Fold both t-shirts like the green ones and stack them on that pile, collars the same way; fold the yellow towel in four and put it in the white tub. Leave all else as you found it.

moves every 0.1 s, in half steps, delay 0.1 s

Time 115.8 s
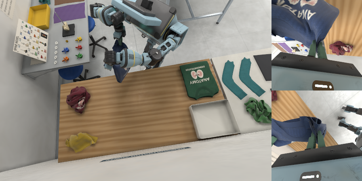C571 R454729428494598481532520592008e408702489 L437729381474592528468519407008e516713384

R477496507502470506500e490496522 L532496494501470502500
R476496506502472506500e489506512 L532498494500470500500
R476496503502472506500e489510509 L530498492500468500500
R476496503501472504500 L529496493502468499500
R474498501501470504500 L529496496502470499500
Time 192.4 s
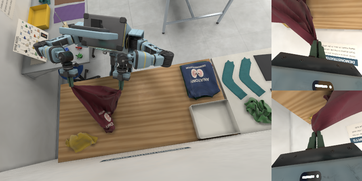C571 R363727340491568428599500488005e304712414 L458726330484569429598500479004e539714380

R468396493478500503500 L470400470477504505500
R466398494478500503500 L470398468477506507500e465482481
R465398492478500501500 L470398466479506507500
R467398491478500503500e499476521 L474400467479506507500
R469396491478500503500e503472520 L474394469477506505500
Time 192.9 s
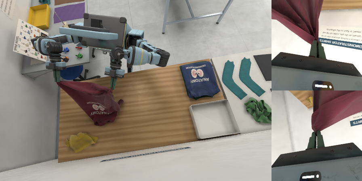C571 R354699338490552415599500488005e302705421 L449698321477552418596501473004e530707377

R473394492478500503500 L479394472477504505500e461484484
R475394491478500503500 L482394475477504507500
R481394490476500503500e516488490 L486396476479504507500
R488394493478500503500 L492392483479504505500
R490394494480500503500 L495392489479502507500e462478494
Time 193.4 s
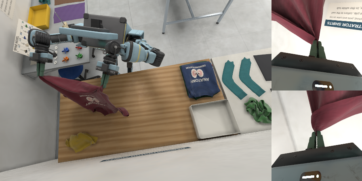C571 R347670335489534406599500488005e304699423 L444669314471534410595500469004e520700375

R492390494478500503500e531476485 L498392490479502507500
R494390493478500501500e537478481 L498392490481500506500e456474498
R496396491480502503500e541476480 L498394492481500506500e451474501
R497414497484502502500e537480483 L499418494485500506500
R500442498490500500500e526486490 L502442500489500505500
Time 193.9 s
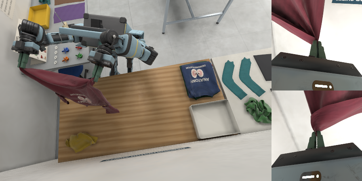C571 R345641334488516402599500488005e314692419 L444641311468516407595500468004e508692374

R500470500494500501500e514492497 L500468502
R500490500
L498500500498500500500
hold
hold
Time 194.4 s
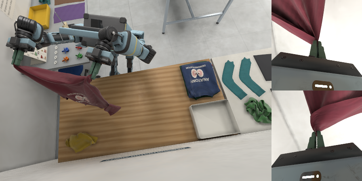C571 R345635333488513402599500488005e318690418 L444635311468512406595500468004e505690376

L500500500
E500499
E500484
L500500500 E500457
E500430
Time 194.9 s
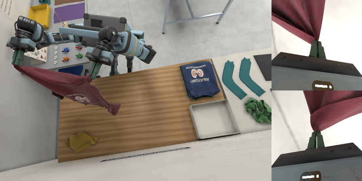C571 R345636333488513402599500488005e318690418 L444635311468512406595500468004e505690376

E500418
E500428
E500454
hold
hold
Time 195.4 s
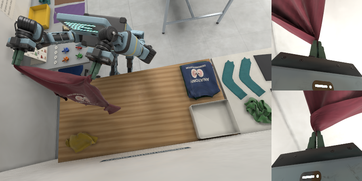C571 R345636333488513402599500488005e318690418 L444635311468512406595500468004e505690375

hold
hold
hold
hold
hold
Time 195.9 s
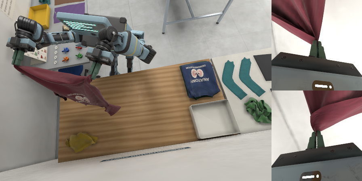C571 R345636333488513402599500488005e318690418 L444635311468512406595500468004e506690375

hold
hold
hold
hold
hold
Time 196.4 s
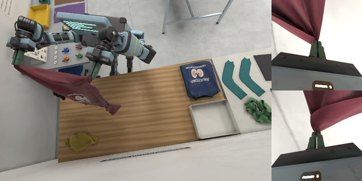C571 R345636333488513402599500488005e318690418 L444635311468512406595500468004e506690375

hold
hold
hold
hold
hold
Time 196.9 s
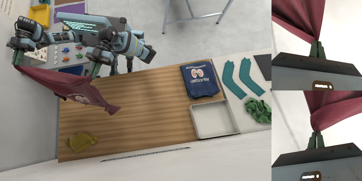C571 R345636333488513402599500488005e318690418 L444635311468512406595500468004e506690375

hold
B498501502
B490504510
B478509521
B465513532
B455517541
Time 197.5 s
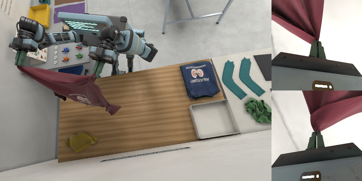C571 R351636333491513401600500491005e322690418 L450636314471513405596500471004e511690382

B447520548
B443521553
B442521554
B443520553
B447519549
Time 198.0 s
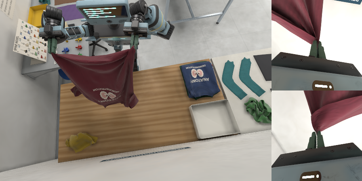C571 R393635349509513401600500509005e348690426 L494635348489512401599500489004e541690424

B454516542
B464513534
B475510524
B488505512
hold
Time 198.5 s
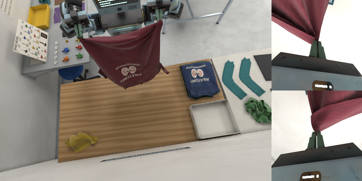C571 R424635368523512403597500523005e368690436 L524634382503512401600500503004e559690463

hold
hold
hold
hold
hold
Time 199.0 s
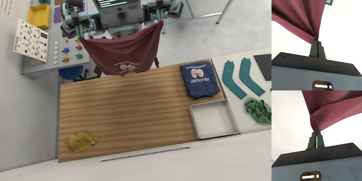C571 R424636366523513404597500524005e368690436 L524635381504512401600500504004e559690463

hold
hold
hold
hold
hold
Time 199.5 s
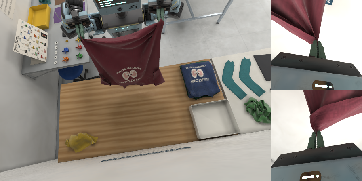C571 R424636367524513404597500524005e369690436 L524635381504512401600500504004e559690464

hold
hold
hold
hold
hold
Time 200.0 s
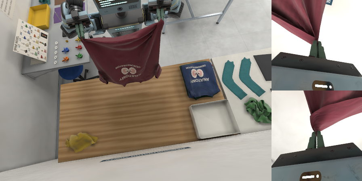C571 R424636367524513404597500524005e369690436 L524635381504512401600500504004e559690464

hold
hold
hold
hold
hold
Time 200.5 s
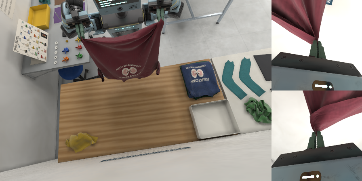C571 R424636367524513404597500524005e369690436 L524635381504512401600500504004e559690464

hold
hold
hold
hold
hold
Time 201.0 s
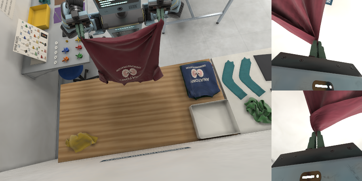C571 R424636367524513404597500524005e369690436 L524635381504512401600500504004e559690464

hold
hold
hold
hold
hold
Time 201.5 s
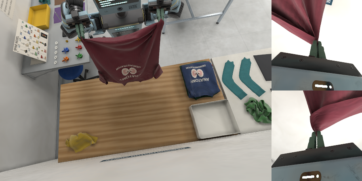C571 R424636367524513404597500524005e369690436 L524635381504512401600500504004e559690464

hold
hold
hold
hold
hold
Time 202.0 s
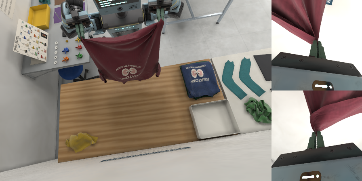C571 R424636367524513404597500524005e369690436 L524635381504512401600500504004e559690464

hold
hold
hold
hold
hold
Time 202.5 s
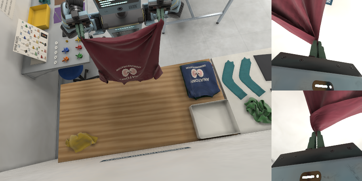C571 R424636367524513404597500524005e369690436 L524635381504512401600500504004e559690464

hold
hold
hold
R495500522502500500500 L499500522502500500500e502502500
R488500543e490502503 L498500546504498501500e506504501
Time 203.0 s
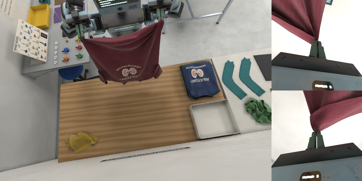C571 R424636367524513404597500524005e369690436 L524635381504512401600500504004e559690464

R483498564504500501500e488502502 L495502568506498501500e507502505
R480502574506502501500 L493502578506498499500e507500505
R479502576508502501500 L495502578508496499500e503494508
R482502570508500501500 L496502574508496501500e504488517
R485502565508500501500 L493504566508498501500e505484521
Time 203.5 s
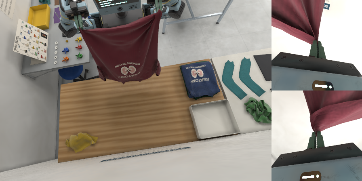C571 R420636384523517404597500523005e364689438 L523635399505517402600500505004e561690465

R488504559508502503500 L494506560508498499500
R488514555512502504500 L494518556512498500500
R489532549516500504500 L495532554518498500500
R489550547518500504500e481502509 L493552548520500501500e516500518
R492568545520500505500e473510508 L494570546520500503500e526512514
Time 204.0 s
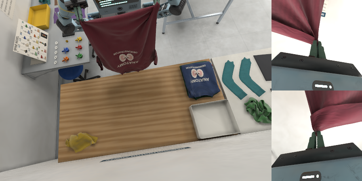C571 R417640400522527406597500523005e361687442 L521640415507527404600500507004e562687469

R495580540520500505500e472518500 L496580540520500503500e526522504
R496586532520500505500 L496584532520500501500e525524497
R495584520520500503500 L497582520520500501500e524522501
R496580512522500503500 L498576512522500501500e523518507
R497578506523500505500e482522496 L499572508524500501500e519516509
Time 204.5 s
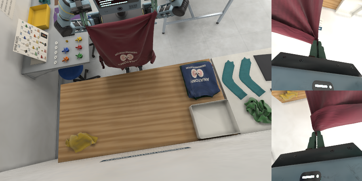C571 R415661409521543412597500523005e354692442 L520661425506544410600500507004e569692471

R499576506523500507500e475516507 L499568506524500503500e517514506
R497578506522500505500e473514508 L501568506522500503500e518516504
R497578504522500505500e478520501 L499568504522500501500e516516502
R498580502523500505500e485526492 L499568504524500501500e512518500
R499580504523500505500e484522498 L499568504524500501500e512518500
